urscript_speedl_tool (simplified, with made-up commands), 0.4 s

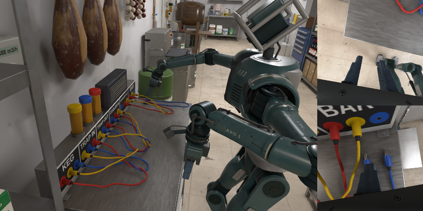R -52 580 1440, -40 92 3, 11 1 99, 0. L 104 505 616, -14 99 3, 18 0 98, 32. Base. Camera 647, 1 42 91, 100 -3 0

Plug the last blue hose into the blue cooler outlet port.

right: speedl(in_tool([-0.019, -0.011, 0.060, 0.00, 0.00, 0.00]), a=5)
right: rq_move(197)
left: speedl(in_tool([0.000, 0.000, 0.000, 0.00, 0.00, 0.00]), a=5)
left: rq_move(180)
set_base([0.000, 0.000, 0.000])
